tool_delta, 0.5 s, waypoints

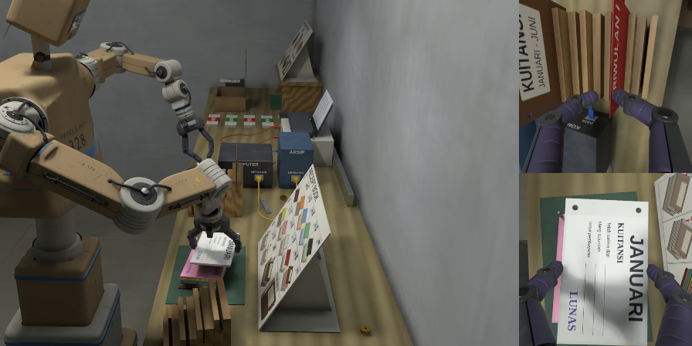R -99 772 1379, 5 88 47, 99 0 -11, 99, tips 0 -59 146, 0 57 147. L -173 690 1849, 39 91 -12, -92 38 -8, 18, tips 0 17 146, 0 -17 146. Base. Camera 859, 1 37 93, 100 -2 0

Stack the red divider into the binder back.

R500480502500500500485t500514501i500481501 L496507520500498500499t500500500i500500500 B500500500
